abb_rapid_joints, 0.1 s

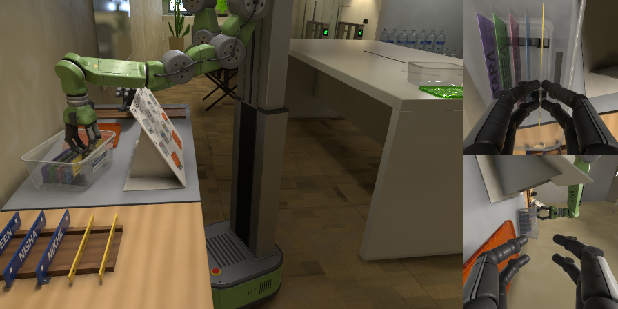R joints 54 -15 51 34 141 -148 -52, 416 -271 984, 50 87 0, 0 0 100, 40, tips 18 -28 147, 18 28 147, -18 27 147, -18 -28 147. L joints -7 24 38 34 41 -120 14, 621 131 955, 0 -1 -100, -83 56 0, 0, tips 19 8 147, 18 -8 147, -18 -8 147, -18 8 147. Torso joints 819. Base. Camera 694 1243 1410, -44 -80 -41, -88 47 3
T_ROB_R: MoveAbsJ [54.4,-15.2,50.9,33.9,140.8,-147.8,-52.3], vmax, fine, tool0;
T_ROB_R: g_MoveTo 39.7;
T_ROB_R: Set_thumb [18.5,-27.9,147.0];
T_ROB_R: Set_index [18.4,27.8,146.8];
T_ROB_R: Set_middle [-18.4,27.5,146.6];
T_ROB_R: Set_ring [-18.4,-27.8,146.7];
T_ROB_L: MoveAbsJ [-6.7,24.3,38.3,34.4,41.3,-119.6,13.7], vmax, fine, tool0;
T_ROB_L: g_MoveTo 0.0;
T_ROB_L: Set_thumb [18.8,7.8,146.6];
T_ROB_L: Set_index [18.4,-8.0,146.7];
T_ROB_L: Set_middle [-18.4,-8.0,146.7];
T_ROB_L: Set_ring [-18.4,7.5,146.7];
Set_torso [818.6];
Set_base [0.0,0.0,0.0];

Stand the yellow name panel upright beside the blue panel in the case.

T_ROB_R: MoveAbsJ [54.4,-15.2,51.0,33.8,140.9,-147.8,-52.3], vmax, fine, tool0;
T_ROB_R: g_MoveTo 39.9;
T_ROB_R: Set_thumb [18.5,-28.1,147.0];
T_ROB_R: Set_index [18.4,28.1,146.9];
T_ROB_R: Set_middle [-18.4,27.8,146.6];
T_ROB_R: Set_ring [-18.4,-28.1,146.8];
T_ROB_L: MoveAbsJ [-6.7,24.4,37.6,34.5,40.8,-118.6,13.1], vmax, fine, tool0;
T_ROB_L: Set_thumb [18.8,-2.4,142.2];
T_ROB_L: Set_index [18.4,8.0,138.7];
T_ROB_L: Set_middle [-18.4,8.5,138.4];
T_ROB_L: Set_ring [-18.4,-9.3,138.0];
Set_base [0.1,0.0,0.0];
